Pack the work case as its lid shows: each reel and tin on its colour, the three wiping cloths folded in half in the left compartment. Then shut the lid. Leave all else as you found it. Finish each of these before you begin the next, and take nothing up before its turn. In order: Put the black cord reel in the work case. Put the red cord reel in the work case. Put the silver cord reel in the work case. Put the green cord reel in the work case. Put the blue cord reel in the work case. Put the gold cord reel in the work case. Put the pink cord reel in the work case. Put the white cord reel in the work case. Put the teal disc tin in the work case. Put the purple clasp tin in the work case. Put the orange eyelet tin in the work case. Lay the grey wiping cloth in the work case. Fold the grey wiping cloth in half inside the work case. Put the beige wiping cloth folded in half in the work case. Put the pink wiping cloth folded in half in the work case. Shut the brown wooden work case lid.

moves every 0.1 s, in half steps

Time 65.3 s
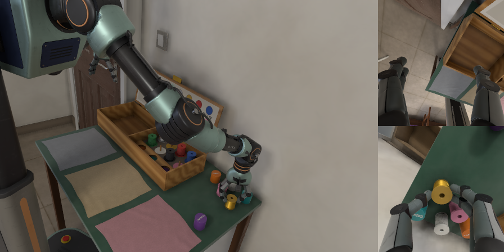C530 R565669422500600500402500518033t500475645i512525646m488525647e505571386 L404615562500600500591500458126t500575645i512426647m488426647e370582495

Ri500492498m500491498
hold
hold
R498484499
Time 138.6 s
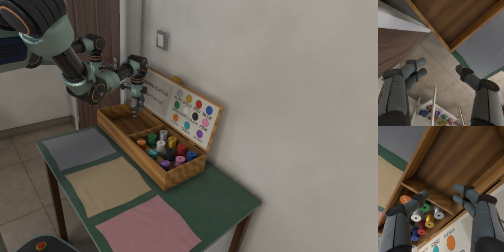C530 R456638519502600500515500599048t500467646i512532647m488532647e428580443 L399630552500600500492500400057t500538645i512464647m488464647e355574486

R486488537501530503500 L517512500501532498500
R485490535502526501500 L515512499500530500500
R486490531500524500500 L515510499502530501500
R491492524500520500500 L513508499502526501500
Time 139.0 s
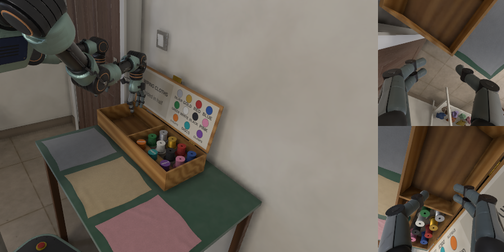C530 R453636527501600500535500594048t500467646i512532647m488532647e429573450 L403633553500600500469500405057t500538645i512463647m488463647e357572487

R493492519502516501500 L511508498501522498500
R493494512502510501500 L507504498501516498500
R495494507500508500500 L505502498500512500500
hold
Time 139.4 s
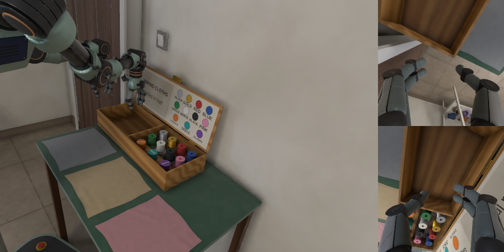C530 R452635530500600500543500590048t500467646i512532647m488532647e430570453 L405635553500600500457500410057t500538645i512463647m488463647e358570489

R498498499
hold
hold
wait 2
L497496497
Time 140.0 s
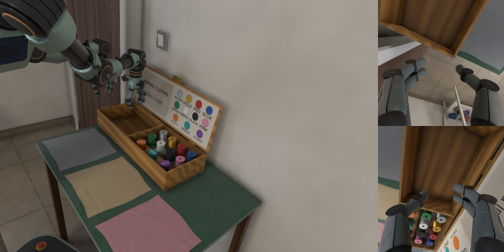C530 R452635531500600500544500590048t500467646i512532647m488532647e430569454 L406635553500600500456500410057t500538645i512463647m488463647e358570489

L495496496
hold
hold
hold
B499502499
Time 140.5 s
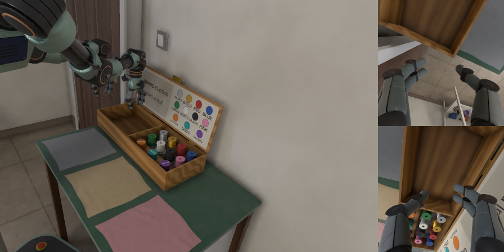C530 R452635531500600500544500590048t500467646i512532647m488532647e430569454 L405635553500600500456500410057t500538645i512463647m488463647e358570488

B494508494
L497496497 B488517486
B482526478
B476535471
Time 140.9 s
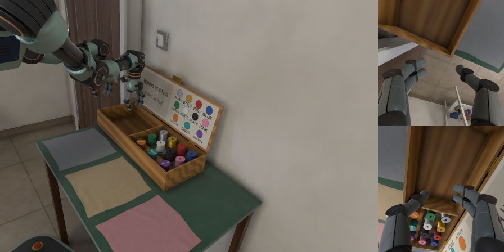C530 R451636527500600500547500588048t500467646i512532647m488532647e424570450 L405635551499600500454500411057t500538645i512463647m488463647e353571487

B470543464
R491494496500500500500 B467548460
B464552456
R498498499 B464553455
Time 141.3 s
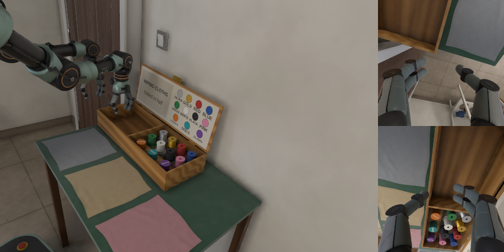C530 R440635513500600500556500583048t500467646i512532647m488532647e405569439 L397635542500600500444500417057t500538645i512463647m488463647e339570484

B463555454
B465553456
B467550458
B469546461
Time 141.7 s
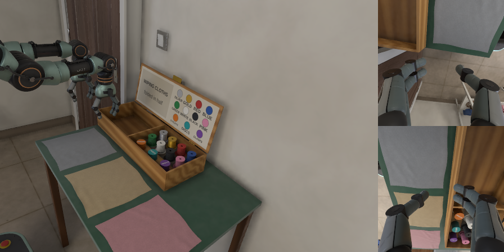C530 R424635497500600500568500573048t500467646i512532647m488532647e382569430 L386635532500600500432500427057t500538645i512463647m488463647e323570484

B472540466
B479530474
B484522480
B490513488
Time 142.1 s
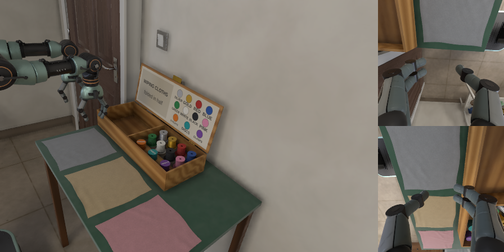C530 R415635490500600500574500568048t500467646i512532647m488532647e367569426 L379635527500600500427500432057t500538645i512463647m488463647e312570484

hold
hold
hold
hold
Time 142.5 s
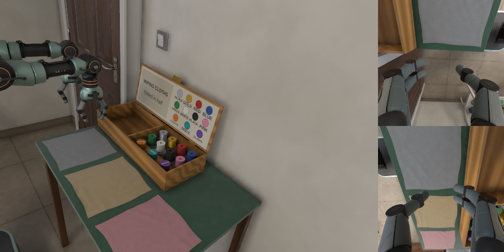C530 R415635488500600500575500567048t500467646i512532647m488532647e366569425 L380635526500600500426500433057t500538645i512463647m488463647e311570484

hold
hold
hold
hold
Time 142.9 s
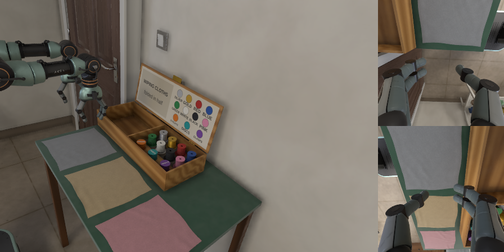C530 R414635488500600500575500567048t500467646i512532647m488532647e365569425 L379635526500600500426500433057t500538645i512463647m488463647e311570484

hold
R499500497 L499500497
R497508497e504506501 L496508499e503506503
R497522497e504522501 L494522498e503522503
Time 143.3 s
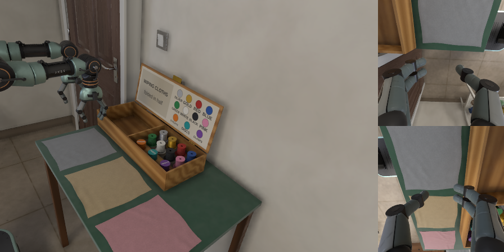C530 R414636488500600500575500567048t500467646i512532647m488532647e365570425 L379636526500600500426500433057t500538645i512463647m488463647e311571484

R497536497e506532502 L496536499e502534505
R498548499e507534503 L499548497e504534506
R498548499e507534503 L499548497e504536506
R499542497e506534502 L498542499e502536505
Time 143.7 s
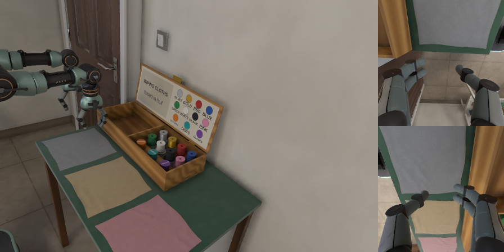C530 R414645488500600499575500567048t500467646i512532647m488532647e366578425 L379645526500600500426500433057t500538645i512463647m488463647e311579484

R499536497e506536502 L498536499e502534505
R497538497e504536501 L496538499e502536505
R497536497e504536501 L497536497e503536503
R497536497e506536502 L499536497e503536503
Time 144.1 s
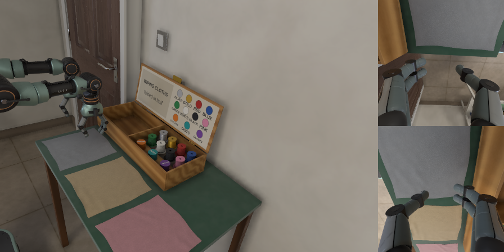C530 R414655488500600500575500567048t500467646i512532647m488532647e366587425 L379655526500600500426500433057t500538645i512463647m488463647e311588484

R498534499e505536504 L499534497e503536503
R498526499e503536503 L498526499e503536503
R499514497e503524503 L496514499e503524503
R497502497
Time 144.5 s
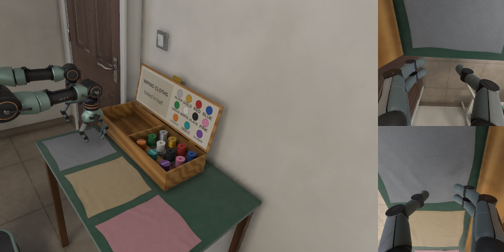C530 R414661488500600499575501567048t500467646i512532647m488532647e365595425 L379661526500600500426500433057t500538645i512463647m488463647e311597484

hold
hold
hold
hold
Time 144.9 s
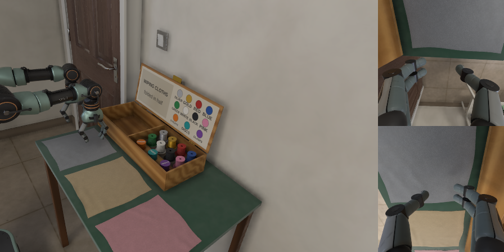C530 R414661488500600500575500567048t500467646i512532647m488532647e365595425 L379661526500600500426500433057t500538645i512463647m488463647e311596484

B496495500
B487485500
B479476500
B478475500
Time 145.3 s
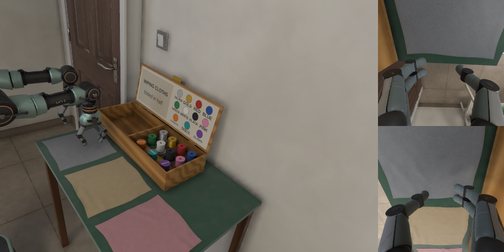C530 R414661480500600499575500567048t500467646i512532647m488532647e365596418 L379661518500600500426500433057t500538645i512463647m488463647e311597477

B484481500
hold
hold
hold
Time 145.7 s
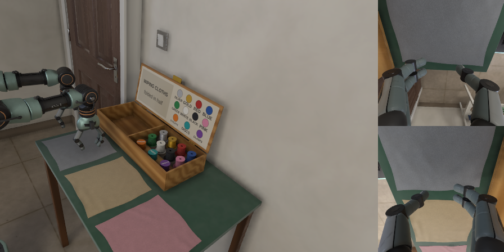C530 R414661475500600500575500567048t500467646i512532647m488532647e366595412 L379661513500600500426500433057t500538645i512463647m488463647e312596471

hold
hold
hold
hold
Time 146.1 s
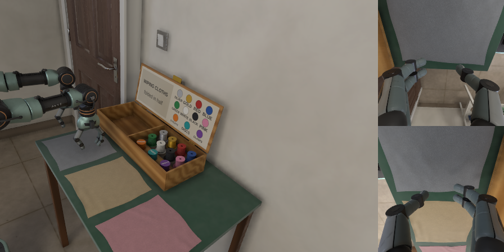C530 R414661474500600500575500567048t500467646i512532647m488532647e365596412 L379660512500600500426500433057t500538645i512463647m488463647e311597471

hold
hold
L499500502
R497500497t500495500i500505500m500505500 L497500497
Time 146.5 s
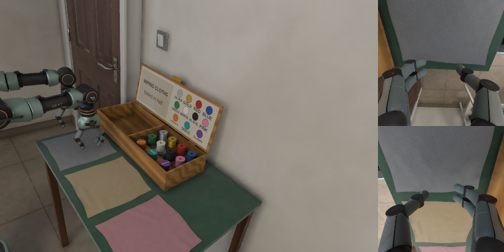C530 R414661475500600499575500567048t500467646i512532647m488532647e366595412 L379661513500600500426500433057t500538645i512463647m488463647e312596471

R494510493 L494510493
R492520493i500504500m500504500 L493520491
R492526493t500498500 L494528493
R493530491 L493532495
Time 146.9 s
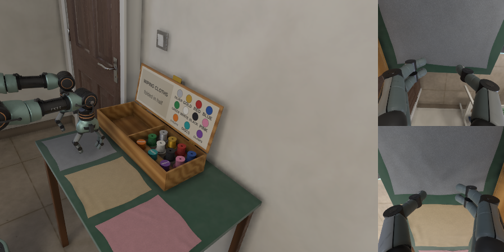C530 R413666474500600500575500567057t500463646i512537647m488536647e365596411 L379666512500600500426500433057t500538645i512463647m488463647e311597470

R493532491 L493532495
R492528493 L492528493
R492520493 L494520493
R494512493 L495514496500502500500
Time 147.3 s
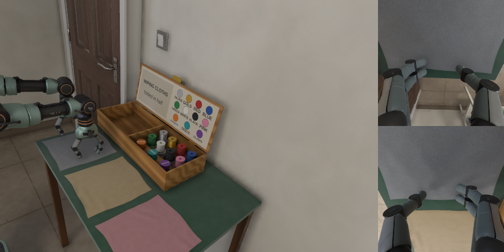C530 R412672473500600500575500567057t500462646i512537647m488537647e365597410 L378672511500600500425500433057t500538645i512463647m488463647e310598470

R496506494 L496506499
R499502497 L496502499
hold
R498498499
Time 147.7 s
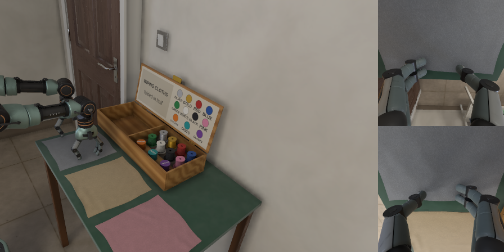C530 R412673472500600500575500567057t500462646i512537647m488537647e365597410 L377673511500600500425500434057t500538645i512463647m488463647e310597471

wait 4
L499498497
R500496496
hold
L499496497
hold
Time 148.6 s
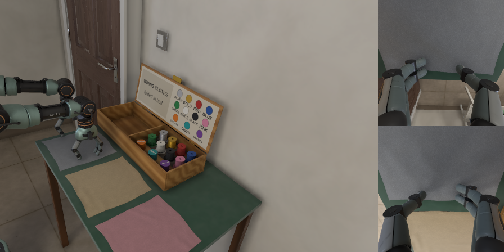C530 R412673472500600500575500567057t500462646i512537647m488537647e365597410 L378673511500600500425500434057t500538645i512463647m488463647e311597471

hold
R497502497 L499502497
R497506497 L499506497
R499506497 L499506497
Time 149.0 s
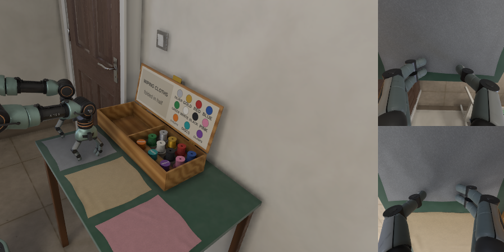C530 R412674472500600500575500567057t500462646i512537647m488537647e365597410 L378674511500600500425500434057t500538645i512463647m488463647e311597471

R498504499 L497504497
L497502497
R497500497
hold
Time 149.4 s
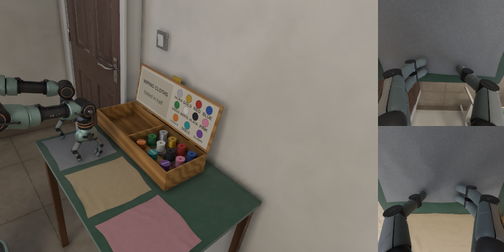C530 R412675472500600500575500567057t500462646i512537647m488537647e365597410 L378675510500600500425500434057t500538645i512463647m488463647e311596471

hold
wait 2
R498500499 L499500497
R498502499 L499502497
L497502497
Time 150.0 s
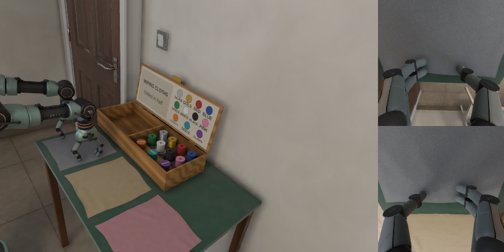C530 R412675472500600500575500567057t500462646i512536646m488536647e366596410 L378675510500600500425500434057t500538645i512464647m488463646e311596472

R497502497m500501500
Lm500499500
Ri500501500 Li500499500
L497502497
hold
Rt500504500i500496500m500496500 Lt500496500i500504500m500504500
R497502497500500500500t500505500i500495500m500495500 L497502497500500500500t500495500i500505500m500505500
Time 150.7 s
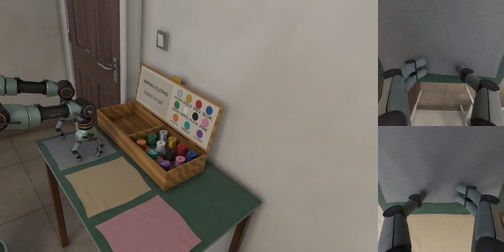C530 R412675472500600500575500567057t500463646i512536646m488536646e366597410 L378675510500600500425500434056t500537645i512464646m488464646e311596471

R497502497503500499500t500505500
Rt500505500i500495500m500495500 Lt500495500i500505500m500505500
R499502497500500500500t500505500i500495500m500495500 Lt500495500i500505500m500505500
Rt500505500i500495500m500495500 Lt500495500i500505500
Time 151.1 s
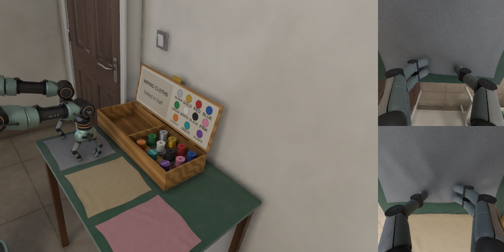C530 R412675472500600501575499567048t500466646i512531646m488531646e365597410 L378675510500600501425501434048t500533645i512468647m488468646e311596471

Rt500505500i500495500m500495500 Lt500495500i500505500m500505500
Rt500506500i500495500m500495500 Lt500495500i500505500m500505500
Ri500495500m500495500 Lt500495500i500505500
Rt500506500i500495500m500495500 Lt500495500i500505500m500505500
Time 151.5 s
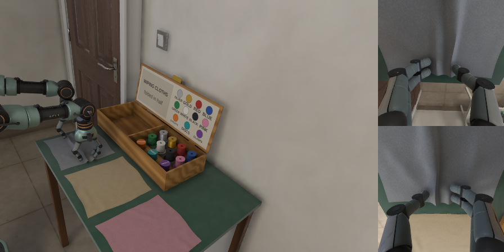C530 R412675472500600500575500567040t500469646i512525646m488527647e365597410 L378675510500600500425501434040t500530646i512473647m488472646e311596471

Rt500506499i500495500m500495500 Lt500495500i500505500m500505500
Rt500501499i500495500m500495500 Lt500495500i500505500
Ri500495500m500495500 Lt500494500i500505500m500505500
Rt500499500i500495500m500495500 Li500505500m500505500
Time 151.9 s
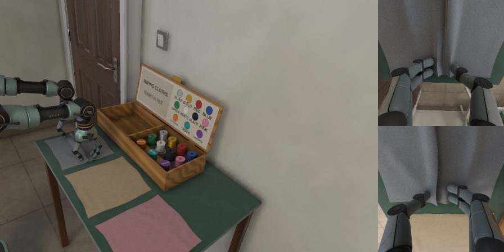C530 R412675472501600501575499567033t500470645i512520647m488522647e365597410 L378675510500600500425500434032t500527646i512478647m488477646e311596471

Ri500495500m500495500 Lt500499499i500505500
Ri500495500m500495500 Li500505500m500505500
Ri500495500m500495500 Li500505500m500505500
Ri500495500m500495500 Li500505500
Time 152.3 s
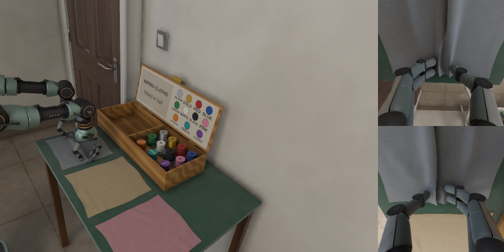C530 R412675472501600501575499566030t500470645i512515647m488518647e365597410 L378675510501600500425501434026t500526645i512483647m488481647e311596471

Ri500495500m500495500 Li500505500m500505500
Ri500495500m500495500 Lt500501500i500506500m500505500
Ri500494500m500495500 Li500506500m500505500
Ri500494500m500494500 Li500506500m500505500
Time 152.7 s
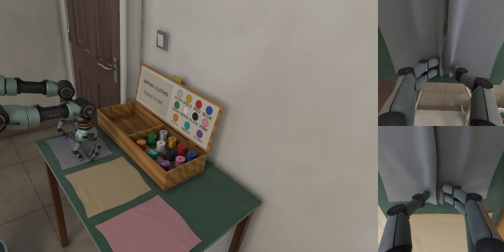C530 R412675472501600501575499566025t500470645i512510647m488513647e365597410 L379675511501600501425501434022t500526645i512487647m488486647e311596471

Ri500494500m500494500 Li500506500m500505500
Ri500494500m500494500 Li500506500m500505500
Ri500493499m500494499 Li500507500m500505500
Ri500494499m500494499 Li500507499m500506499
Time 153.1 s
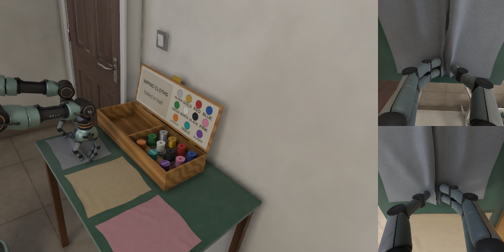C530 R412675473501600501575498566019t500470645i512505647m488507647e365597410 L379675511501600501425501434018t500527645i512492647m488491647e311596471

Rm500494499 Li500507499m500506499
Rm500495500 Li500506499m500505500
Rt500501500m500500499 Lm500504500
Rt500508499i500494498m500496498 Li500501499m500502500
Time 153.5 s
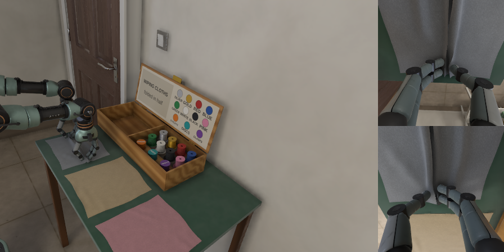C530 R412675472501600501575499566014t500471645i512501647m488502646e365597410 L379675510501600501425501434012t500526645i512498647m488496647e311596471

Rt500514496i500490495m500492496 Lt500494499i500505498m500504498
Rt500517495i500488494m500490495 Lt500487497i500509496m500508496
Rt500514496m500491496 Lt500484495i500511494m500511494
Rm500493497 Lt500486495i500510495
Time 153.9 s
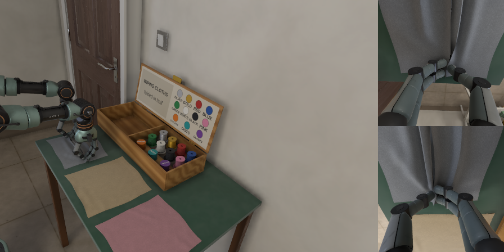C530 R412676472501600500575499567000t500480643i512495644m488497643e365597410 L378676510500600500425500434001t500520644i512503645m488502644e311596471

Lm500508497
Rm500493497 Lt500488496m500508497
Rt500511496m500493497
hold
Lm500508496
hold
hold
Rm500493496
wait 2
R500496500500500500500 L497496501
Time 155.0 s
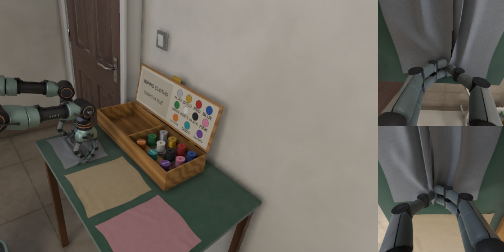C530 R412675472500600500575499566000t500480644i512495644m488496644e365597410 L378676510500600500425500434000t500520644i512503645m488502645e311596471

R500490500499500502500 L497490501498500499500
R502484501 L499484502t500488496
R503480499502500501500 L500480500m500508496
R501476498 L500476500499500497500
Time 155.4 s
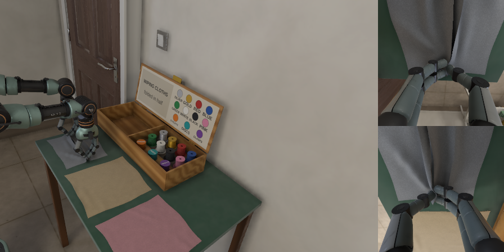C530 R413673473499600501575500566000t500481644i512495644m488495644e365597410 L379673511500600499425500434000t500518644i512504645m488503644e311597471

R501474498502500501500 L499474502
R501474503501500503500 L501476503498500499500
R501478503501500503500 L501478503498500499500
R502484501502500501500 L501482503m500508496
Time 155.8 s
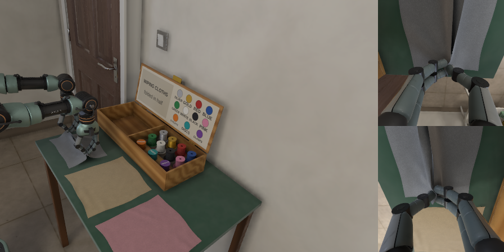C530 R413668473498600502575500566000t500481644i512495644m488495644e366597410 L379668511502600498425500433000t500518644i512504645m488503644e311597471

R501486498502500501500 L500486500
L498490499499500497500
R499494497 L496494499t500488496
L496496499500500500500
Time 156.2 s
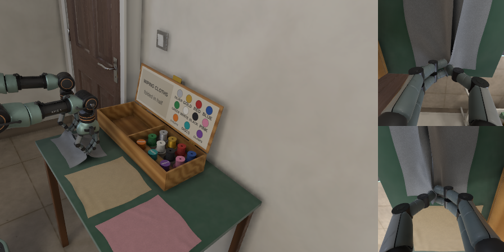C530 R413667474498600503575500566000t500481644i512495644m488495644e365597410 L379667512503600497425500433000t500518644i512504645m488503645e310597471

hold
Lm500509496
L498498499
Lt500488495
Lm500509495
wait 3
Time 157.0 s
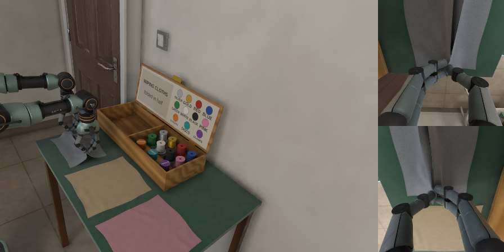C530 R413667474498600503575500566000t500481644i512495644m488495644e366597410 L380667512502600497425500433000t500518644i512503645m488504645e311597471

R498486499 L498486499
R498474499502500501500 L498474499498500499500
R501460498504500501500 L500462500497500497500
R501450498503500503500 L499450502497500497500
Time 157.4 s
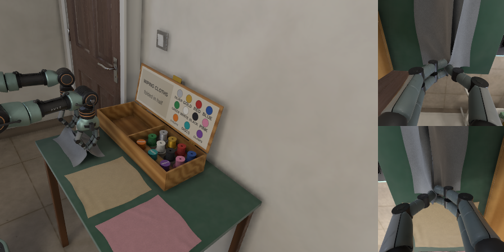C530 R414661474497600504575500566000t500481643i512495644m488495644e365598409 L380661512504600496425500433000t500518644i512504645m488504645e310597471

R500440500503500503500 L499440502497500497500
R502436501503500503500 L501434503497502497500
R500434500506500502500 L502434501497502497500
R503432499506500500500 L502434501498500495500
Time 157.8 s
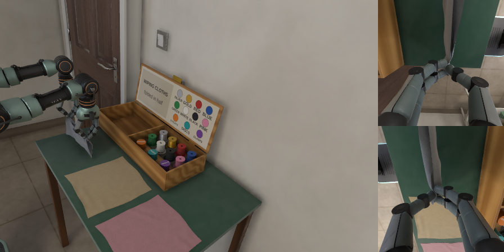C530 R414647474495600508575498566000t500481643i512495644m488495644e365598410 L381647513507600494425501434000t500517644i512504645m488504645e311597471

R501434498506498500500 L500434500498500493500
R500434500506498500500 L498434499501500492500
R500434500507500498500 L497434501501500492500
R500436500507500498500 L497438501500500494500
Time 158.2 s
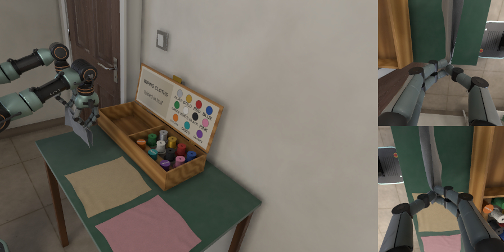C530 R415635475496599512575495566000t500481643i512495644m488495644e365597410 L381635513512599494425505434000t500517644i512504645m488504645e311597471

R498442499506500500500 L499442502500500494500
R501450498506500500500 L500450500500500494500
R501462498504500500500 L498462499500500496500
R499474497503500499500 L499474497
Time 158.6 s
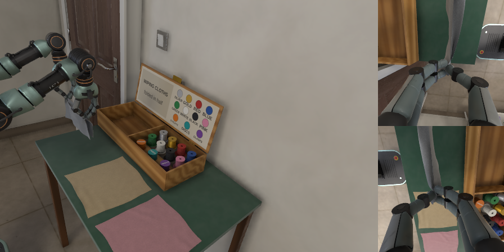C530 R415624475496598517575492566000t500481643i512496644m488495644e366596411 L381624513516598494426508434000t500517644i512504645m488504645e312595472

R498486499 L498486499
hold
hold
hold
